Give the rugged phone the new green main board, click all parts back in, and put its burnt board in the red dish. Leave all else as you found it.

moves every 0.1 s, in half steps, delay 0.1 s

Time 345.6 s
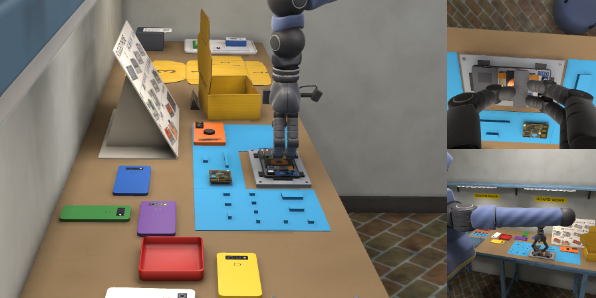C519 R541645652500600501506501400017t500479659i515518660m485518660e626525706

R503508461e480504489
R501510480
R501510492
hold
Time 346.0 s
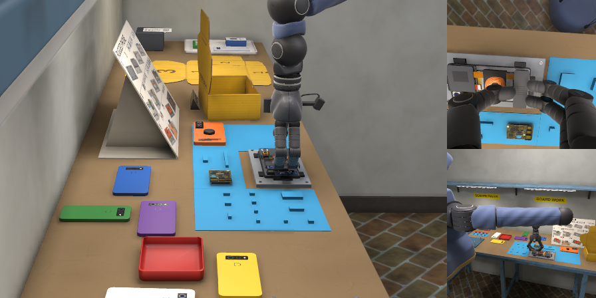C519 R541647645500600501506501400017t500479659i515518660m485518660e623526704

R502500498
R502498498
hold
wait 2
R502502498
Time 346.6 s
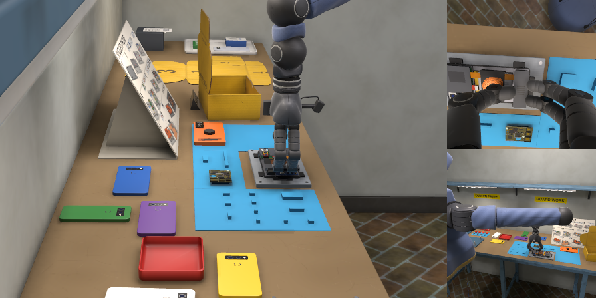C519 R541648645500600500506500400017t500479659i515518660m485518660e623526704

R502506500
R502508500
R502506498
R502506498
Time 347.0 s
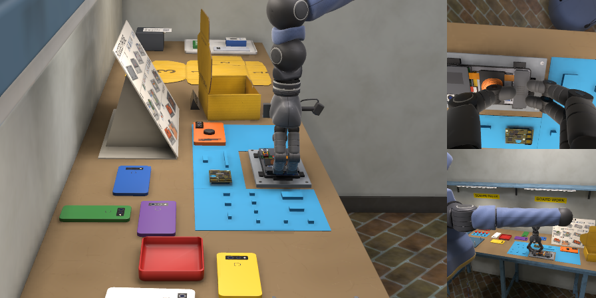C519 R541650645500600500506500400016t500479658i515518660m485518660e623527704

R502508498
R502514498
R502520498
R502522498
